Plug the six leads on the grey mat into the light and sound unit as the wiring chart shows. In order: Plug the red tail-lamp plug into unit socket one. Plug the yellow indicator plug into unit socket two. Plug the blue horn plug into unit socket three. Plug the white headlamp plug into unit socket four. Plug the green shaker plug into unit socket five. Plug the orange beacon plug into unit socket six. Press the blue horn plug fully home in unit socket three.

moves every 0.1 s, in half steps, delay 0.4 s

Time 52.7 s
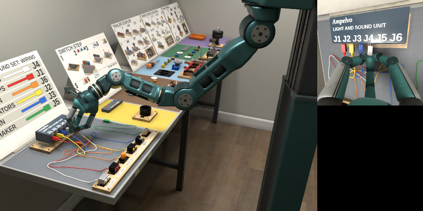C523 R431653548461592490572537559002t500490652i508505652m507496637e530619564

Rt500509497i492496497
Rt500514495i488493495
Rt500518492i485491492
R480498513t500521490i484491490
Rt500523486i482490487
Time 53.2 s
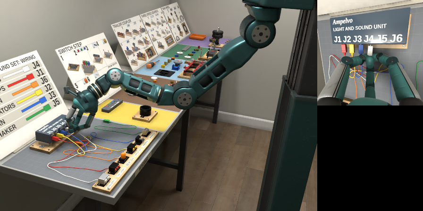C523 R431652549462592489572537559002t500490652i508505652m507496637e530619565

Rt500525483
hold
Rt500503498i497498497
Rt500503498i495497495
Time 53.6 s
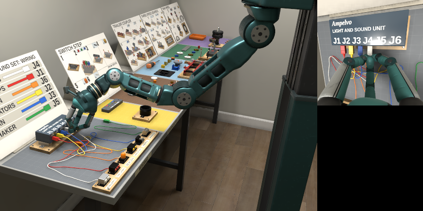C523 R430653549462592489572537559000t500492653i506504652m507496637e529619565

Rt500504497i494497494
Rt500507495i493496493
Rt500510494i490494492
R482492511t500512492i488493491
R480490513t500515491i485491490
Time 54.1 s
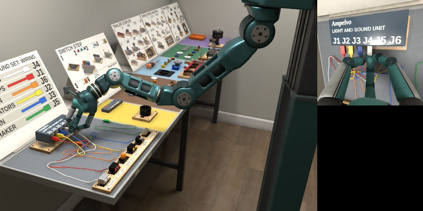C523 R430653549462592489572537559000t500492652i507504651m507496636e529619565

R478488513t500518490i484491490
hold
hold
hold
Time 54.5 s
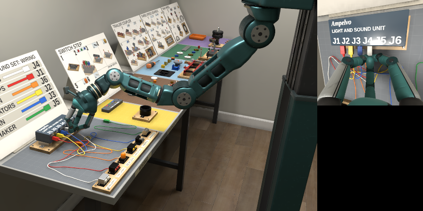C523 R430653549462592489572537559000t500492651i507504650m507496636e529619565

R488496506
R498500502
R498502500
Rt500504498i496498498
Rt500506498i497498499
